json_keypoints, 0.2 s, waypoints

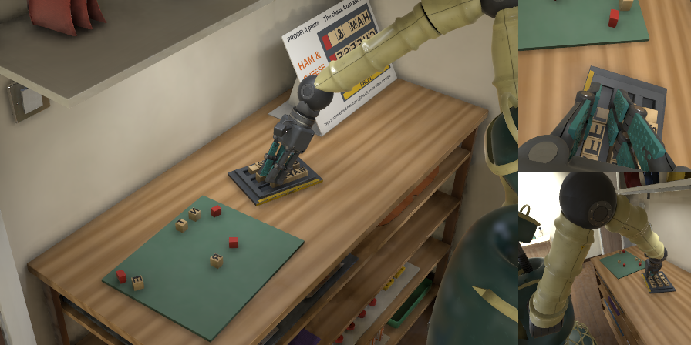R 700 -202 55, 25 44 -86, 87 -48 0, 21. Base. Camera -11 1078 1150, 41 -69 -60, -86 -51 0
{"arm": {"points": [670.6, -254.8, 158.4, 682.3, -192.1, 54.8, 718.0, -211.8, 54.9]}, "base": [0.0, 0.0, 0.000]}

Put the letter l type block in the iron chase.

{"arm": {"points": [670.0, -256.7, 156.3, 685.0, -195.9, 52.7, 713.9, -211.9, 52.7]}, "base": [0.0, 0.1, 0.000]}
